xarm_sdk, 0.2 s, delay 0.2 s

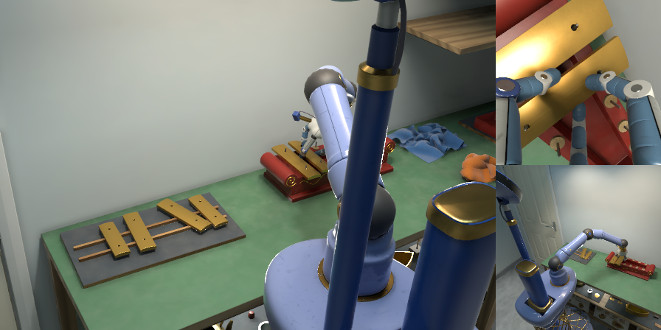R 639 -315 102, 40 13 -91, 43 -90 6, 38, tips 0 -31 146, 16 9 143, -27 17 146. Base. Camera -627 735 1042, 71 -47 -52, -53 -85 4
arm.set_servo_cartesian([638.9, -315.1, 102.1, 176.1, -24.4, 26.9])
arm.set_gripper_position(226)
arm.move_thumb(0.0, -31.3, 146.0)
arm.move_index(15.5, 8.9, 143.4)
arm.move_middle(-26.8, 16.5, 146.2)
base.move(0.0, 0.0, 0.0)

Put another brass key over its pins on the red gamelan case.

arm.set_servo_cartesian([638.7, -316.7, 102.6, 176.0, -24.2, 27.0])
arm.set_gripper_position(240)
arm.move_thumb(0.0, -33.6, 145.9)
arm.move_index(16.7, 9.8, 143.5)
arm.move_middle(-27.9, 16.7, 146.2)
base.move(0.0, -0.2, 0.0)
